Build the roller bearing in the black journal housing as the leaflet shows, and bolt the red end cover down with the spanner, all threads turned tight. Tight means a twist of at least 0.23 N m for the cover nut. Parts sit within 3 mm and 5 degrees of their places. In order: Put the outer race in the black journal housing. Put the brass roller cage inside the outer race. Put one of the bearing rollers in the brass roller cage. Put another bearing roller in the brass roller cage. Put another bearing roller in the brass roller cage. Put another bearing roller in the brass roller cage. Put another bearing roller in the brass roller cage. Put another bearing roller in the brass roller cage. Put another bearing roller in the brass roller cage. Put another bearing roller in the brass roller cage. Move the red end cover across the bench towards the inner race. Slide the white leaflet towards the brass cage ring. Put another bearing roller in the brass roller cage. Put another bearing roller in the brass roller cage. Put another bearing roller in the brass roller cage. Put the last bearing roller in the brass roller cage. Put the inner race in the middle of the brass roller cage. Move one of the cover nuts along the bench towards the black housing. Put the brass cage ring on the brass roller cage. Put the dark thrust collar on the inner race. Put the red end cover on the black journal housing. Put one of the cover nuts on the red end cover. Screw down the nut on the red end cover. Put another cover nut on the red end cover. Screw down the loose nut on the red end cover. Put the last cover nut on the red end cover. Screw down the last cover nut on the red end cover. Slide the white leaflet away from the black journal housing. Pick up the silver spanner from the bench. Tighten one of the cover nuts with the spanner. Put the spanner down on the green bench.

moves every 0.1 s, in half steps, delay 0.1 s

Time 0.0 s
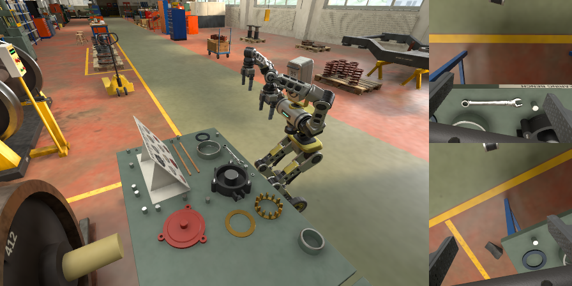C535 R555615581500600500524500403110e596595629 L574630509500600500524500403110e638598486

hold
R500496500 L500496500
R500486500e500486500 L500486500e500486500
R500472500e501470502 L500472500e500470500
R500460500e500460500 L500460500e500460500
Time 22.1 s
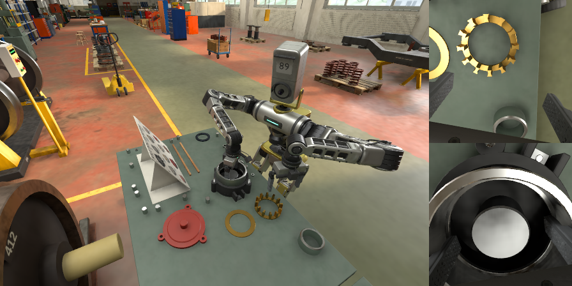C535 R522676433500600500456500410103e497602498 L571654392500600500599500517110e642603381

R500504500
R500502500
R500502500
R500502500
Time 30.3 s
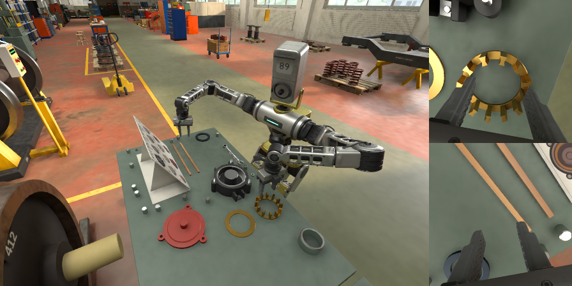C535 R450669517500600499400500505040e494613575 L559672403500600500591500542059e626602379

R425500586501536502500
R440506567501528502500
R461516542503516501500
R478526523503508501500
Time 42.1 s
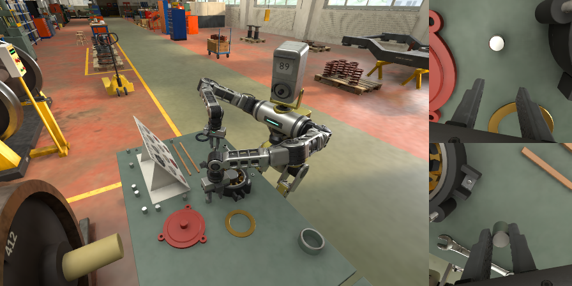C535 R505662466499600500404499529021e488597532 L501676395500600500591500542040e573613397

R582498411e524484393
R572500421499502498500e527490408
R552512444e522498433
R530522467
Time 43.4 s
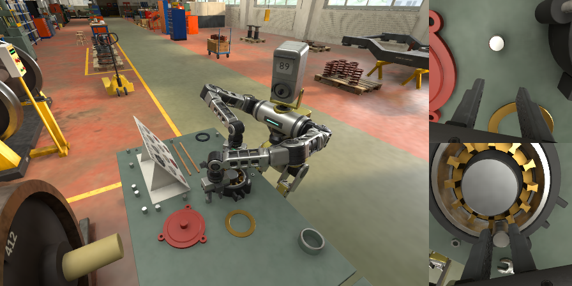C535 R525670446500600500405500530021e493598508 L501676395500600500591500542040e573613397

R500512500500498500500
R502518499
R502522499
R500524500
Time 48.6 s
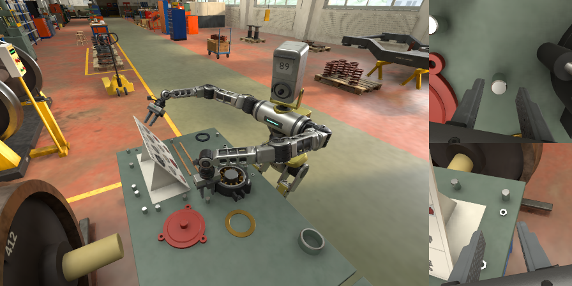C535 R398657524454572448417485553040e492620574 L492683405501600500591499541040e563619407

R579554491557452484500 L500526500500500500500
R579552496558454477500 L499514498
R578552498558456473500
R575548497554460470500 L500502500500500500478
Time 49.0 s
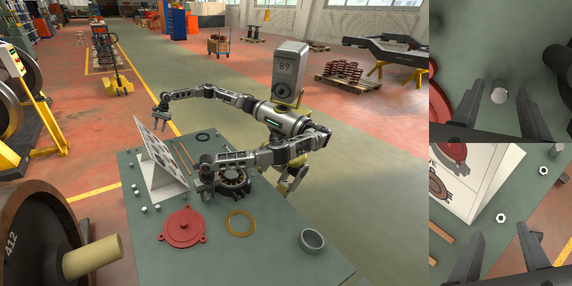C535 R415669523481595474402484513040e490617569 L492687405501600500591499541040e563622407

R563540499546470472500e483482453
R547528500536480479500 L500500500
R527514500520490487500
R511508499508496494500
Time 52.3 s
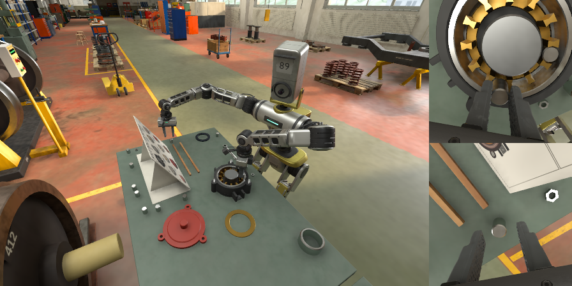C535 R427680525500600499400500493040e488616564 L533673429500600500530500595021e590593392

R503538505 L500524500
R500528500 L500518500
R500516500 L500512500
L500506500
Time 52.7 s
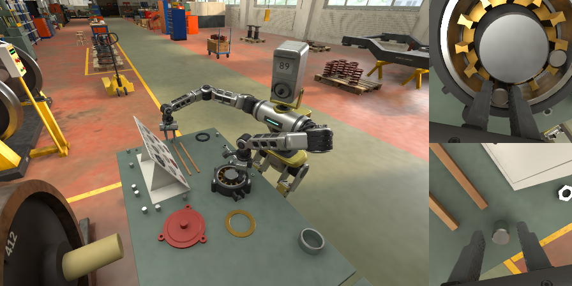C535 R428687527500600500400500493040e487618564 L533678429500600500530500595021e589595392

hold
hold
R500500500500500500478
hold
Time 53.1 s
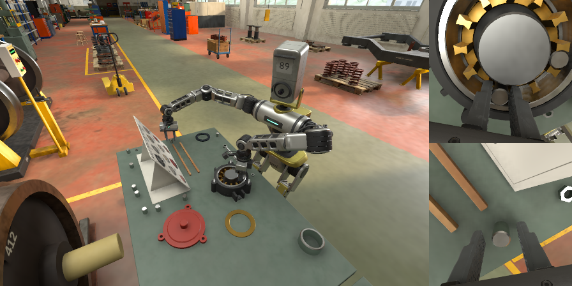C535 R428687527500600500400500493028e487618564 L533679429500600500530500595021e588595392

hold
hold
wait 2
R500490500 L500500500500500500510
R500476500 L500498500500500500507
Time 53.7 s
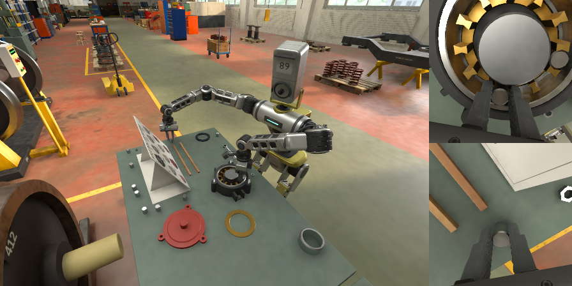C535 R428686527500600500400500493021e488618564 L533679429500600500530500595027e589595392

R500448500 L500488500
R502420499 L500476500
R506408495 L502460499
R516414487500504500500 L504448495500498500500
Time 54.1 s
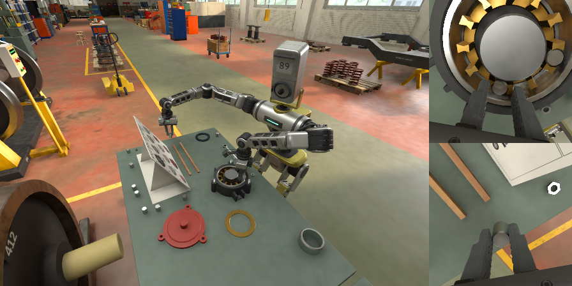C535 R428671526500600500400500493021e489614566 L533673429500600500530500595028e590593392

R539440467500510500500 L515460486500494500500
R564468449500516500500e511482512 L531480468500488500500e543486487
R583488433500520500500e510484511 L554492443499478498500e569490476
R593496423499524498500 L574492424499472498500e594500465
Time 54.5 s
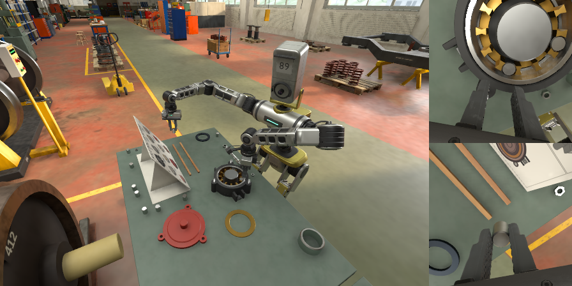C535 R441662516499600500400499504021e491610568 L540667422500600500520500598028e601590389

R598500419499524498500 L585490416500470500500e614508464
R598500419499524498500 L588490412500468500500e620520468
R599498420499526498500 L588490412499466498500e620548468
R598498419500526500500 L583490417499468498500e612568474
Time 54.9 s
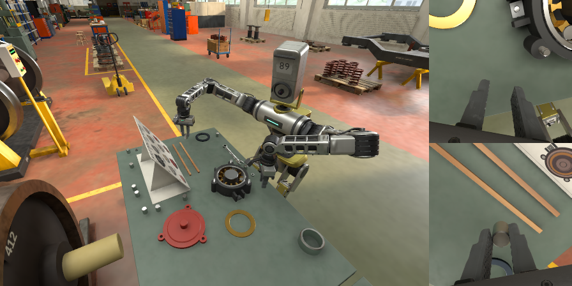C535 R463662498500600500403500523021e491606565 L559665403500600500496500600028e627596381

R599500418500524500500 L568494431499474498500e589560486
R598500419499524498500 L549496450499482498500e562536498
R597500421499524498500 L526498471497490499500
R599500420499526498500 L510498488
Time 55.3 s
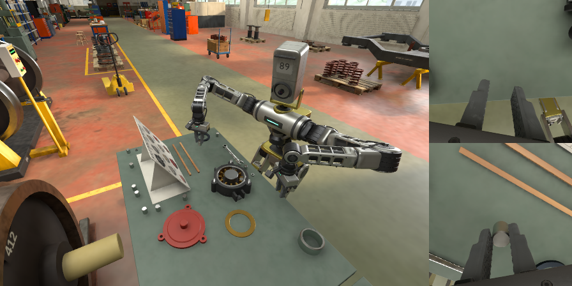C535 R484662481500600500409500540021e489599552 L571664392499600500481500598028e642605380

R598500419499526498500
R598500419499524498500e508464406
R598500419498524501500e517462401
R597498417498526501500e524470398
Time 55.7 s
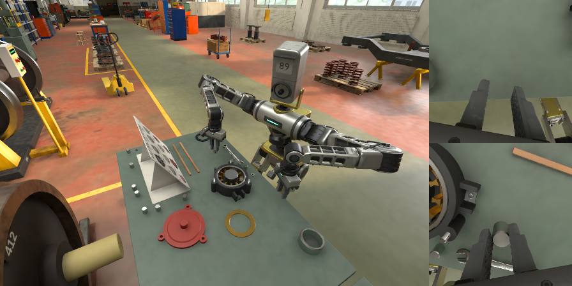C535 R506662463499600500418499557021e491592532 L571664392500600499481500598028e642605380

R598500419499526498500e533476398
R594500420499524498500e539480401
R578500433497520499500e539486417
R561506448497514499500
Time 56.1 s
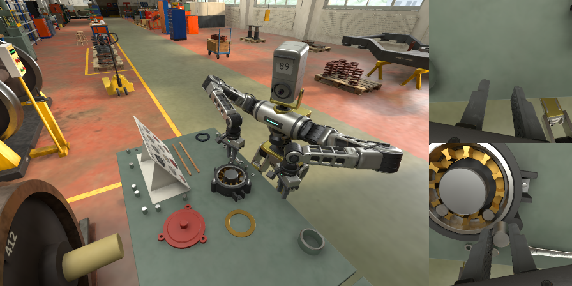C535 R526662447500600500429500571021e499587510 L571664392500600499481501598028e642605380

R535520468499510498500 L500500500
R513534486
R503534496
R500524500
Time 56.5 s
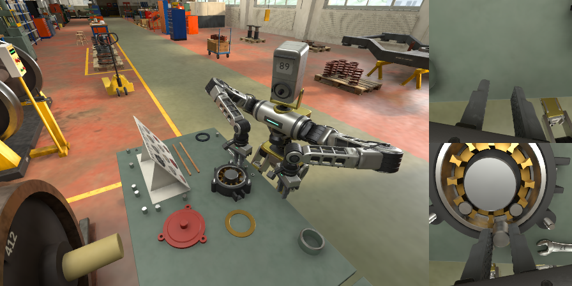C535 R531668442501600500432500574021e501589504 L571664392500600499481501598028e642605380

R500512500
hold
R500500500
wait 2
R499504498
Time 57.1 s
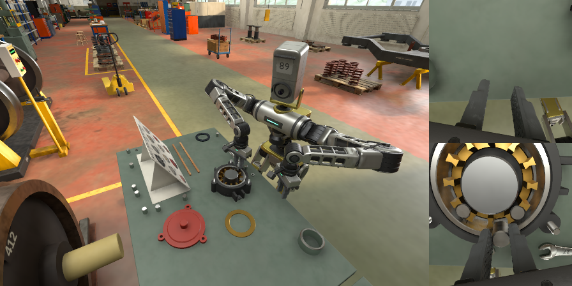C535 R531670442501600500432501574021e501590503 L571664392500600499481500598028e642605380

R498510496501500502500
R498518496
R499522498
R500524500
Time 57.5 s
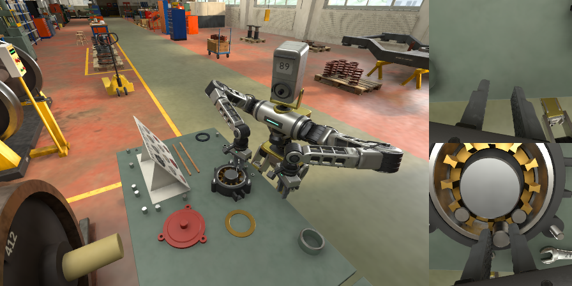C535 R531674442500600500432500574021e501592501 L571664392500600499481500598028e642605380

R500524500
R500520500
R500512500
R500506500
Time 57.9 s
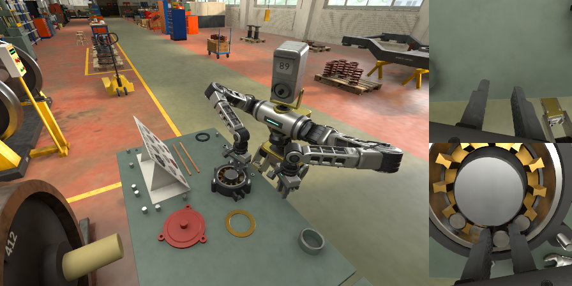C535 R531678442500600500432500574021e500593500 L571664392500600499481500598028e642605380

hold
hold
hold
R500500500500500500510
R500500500500500500507
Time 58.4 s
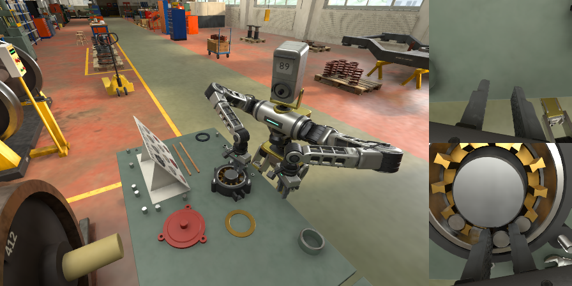C535 R531678442500600500432500574032e500594500 L571664392500600499481500598028e642605380

hold
hold
R500492500
R500482500
R500468500
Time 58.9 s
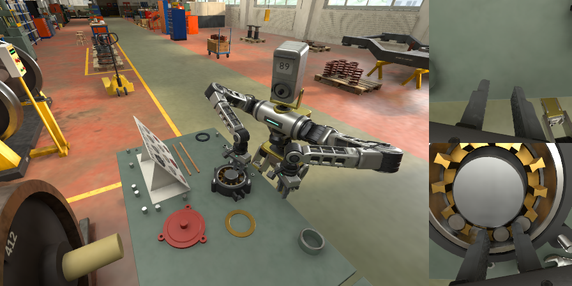C535 R531677442500600500432500574028e500593501 L571664392500600499481500598028e642605380

R498452501
R495452512498496501500
R488474529497486499500
R474492554498472496512
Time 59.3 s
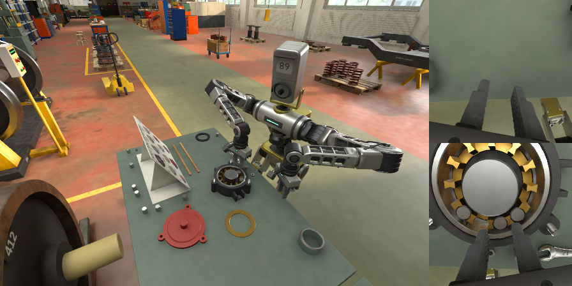C535 R530668444499600499430500572028e499589507 L571664392500600500481500598028e642605380

R458498580496456497500
R448500601496446497500e457514618
R446500609495442498500e464522635
R447500611495442498500e473536644
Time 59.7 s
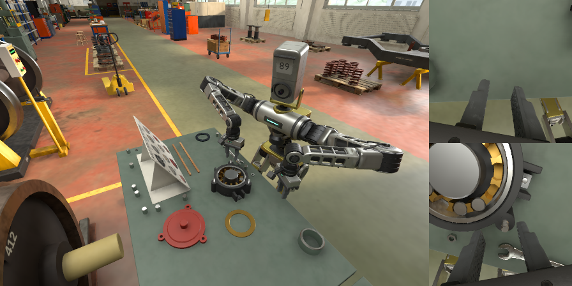C535 R520668462502600496410504544040e490593532 L571664392500600500481500598028e642605380

R448502614495442498500e488548648
R455502615495444498500e506556652
R466502618495446498500e525566649
R477500622495450498500e543578646
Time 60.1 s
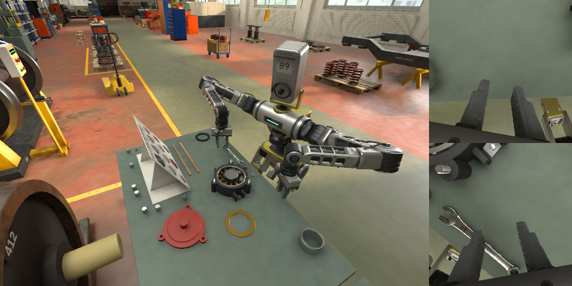C535 R510668487506600492400506502040e491606565 L571664392500600500481500598028e642605380

R485500624494452501500e564592642
R490502626494452501500
R490502626494454501500
R490500626495454503500
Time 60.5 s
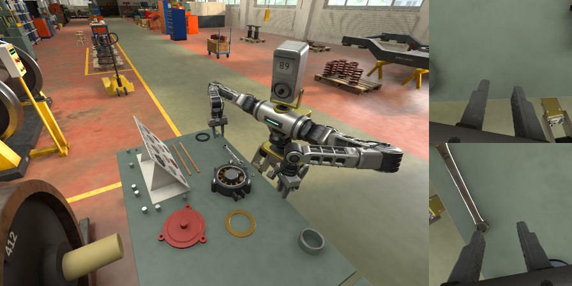C535 R507668515510599489407505465040e509629594 L571664392500600500481500598028e642605380

R490500624495454503500
R490504613496458502500e604568541
R494506593498466501500e588530531
R495514565498478501500e567504522
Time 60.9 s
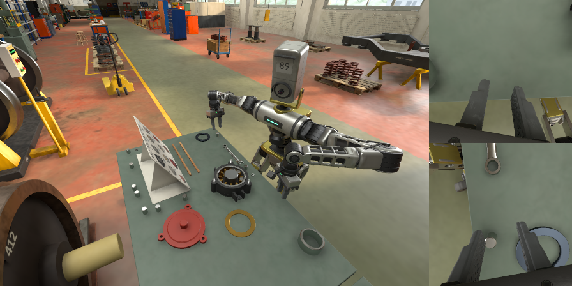C535 R505669540511598486423500437040e533646605 L571664392500600500481500598028e642605380

R497530533500488500500e547490517
R497536513e528486510
R497532504e518484509
R498522501
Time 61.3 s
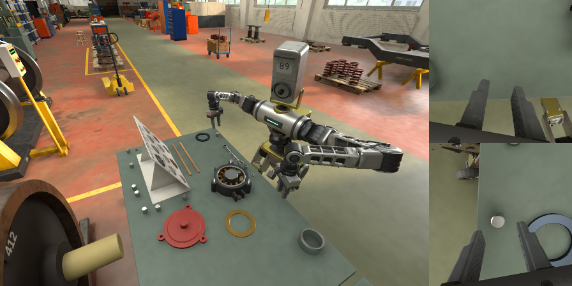C535 R504675546512598487428500430040e540643607 L571664392500600499481500598028e642605380

R500508500
hold
hold
R501504502
R503510501e509490504
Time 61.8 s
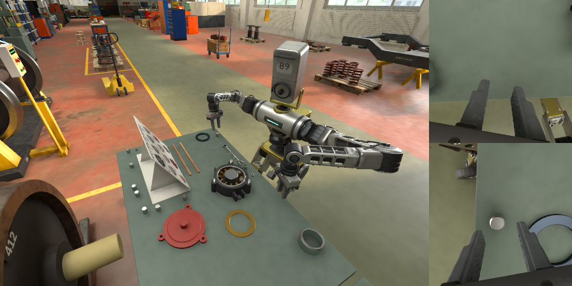C535 R504677546512598487428500431040e541643608 L571664392500600499481500598028e642605380

R505522502e514480506
R506532504
R504536503
R500536500501500502500
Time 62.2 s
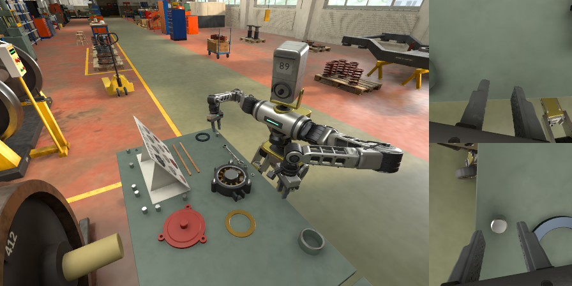C535 R505682547512598487428500431040e544640609 L571664392500600499481500598028e642605380

R500526500
R500514500
hold
R500500500500500500478
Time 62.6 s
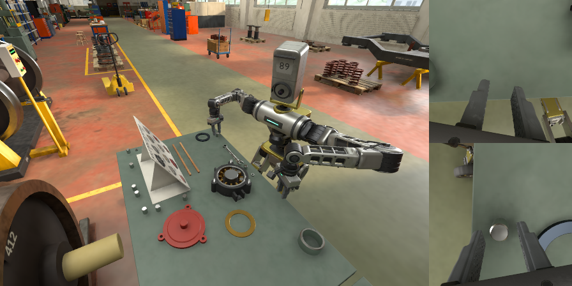C535 R505687547512599488428500431040e545640609 L571664392500600499481500598028e642605380

hold
hold
hold
R500498500
R500490500
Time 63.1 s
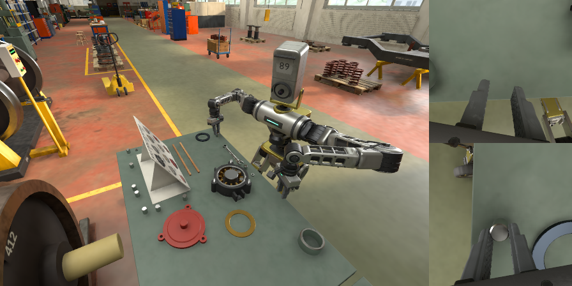C535 R505687547512599488428500430021e545640609 L571664392500600499481500598028e642605380

R500478500
R500450500
R500420500e486472503
R503410492500498500500e477450503
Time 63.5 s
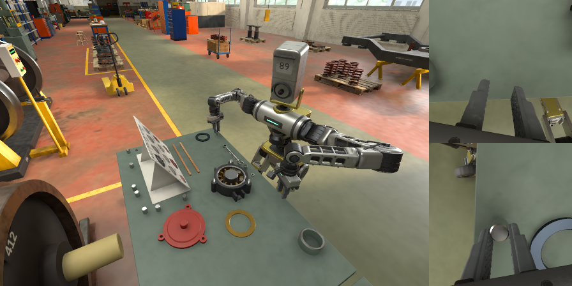C535 R505679547511599487428499431021e543637609 L571664392500600499481501598028e642605380

R505416479499494498500e461444495
R512442449499486498500e437458487
R520470420500480500500
R526488397500474500500
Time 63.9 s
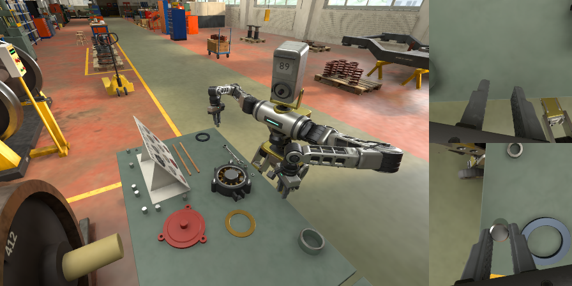C535 R507663539512599488434499425021e530628606 L571664392500600499481501598028e642605380

R530496383499470498500
R532500378499468498500
R532500378500468500500e366488378
R531500376500468500500e382482358
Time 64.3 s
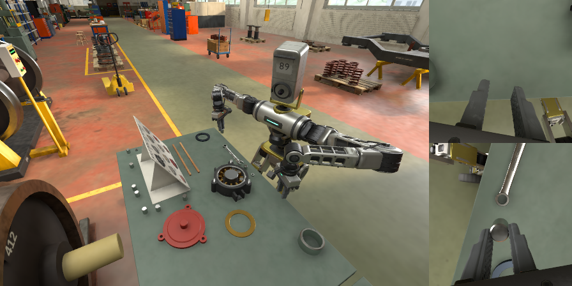C535 R514662514515599492452500412021e499625584 L571664392500600499481501598028e642605380

R531500376500468500500e405480346
R531500376498468501500
R529500377497468499500
R529500377497468499500
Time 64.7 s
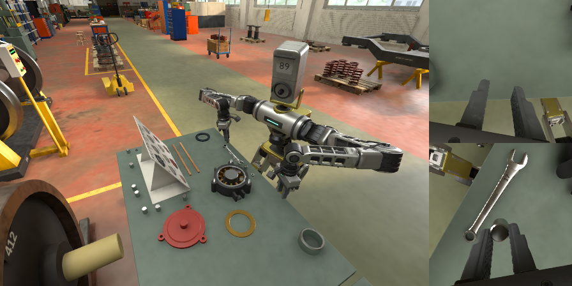C535 R521662487516599496475500403021e483622550 L571664392500600499481501598028e642605380

R529500377500468500500
R529500377500468500500e507492360
R529500377497470499500e521492370
R528500380498470501500e531492381
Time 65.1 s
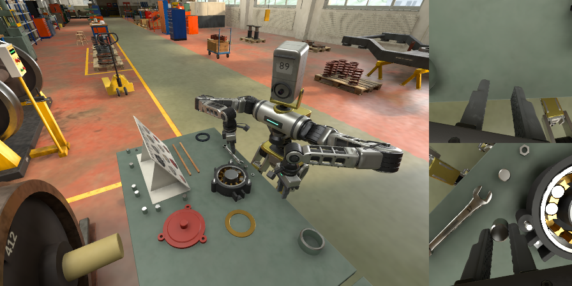C535 R528662460518598501500501400021e484621518 L571664392500600499481501598028e642605380

R525502386498470501500
R519506409498478501500
R512514440498484501500
R503528467
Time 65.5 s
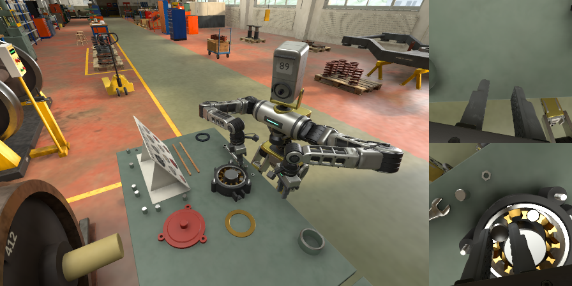C535 R534663439517598504519501402021e492621498 L571664392500600499481501598028e642605380

R498538487
R496532497
R497518499
R500508500
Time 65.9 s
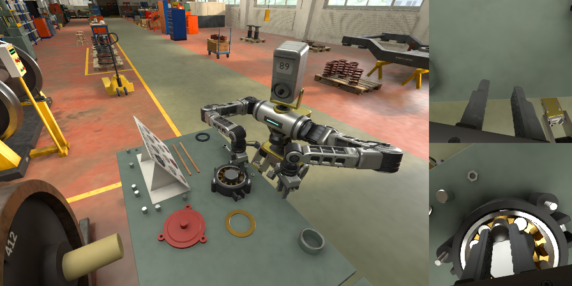C535 R534670436517599504521500402021e492624498 L571664392500600499481501598028e642605380

hold
R498500501
hold
hold
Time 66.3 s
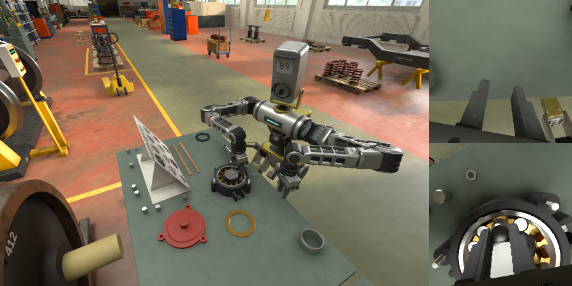C535 R534671436517599504521500402021e492624498 L571664392500600499481500598028e642605380

R500506500499498498500
R500514500
R498522501
R500528500
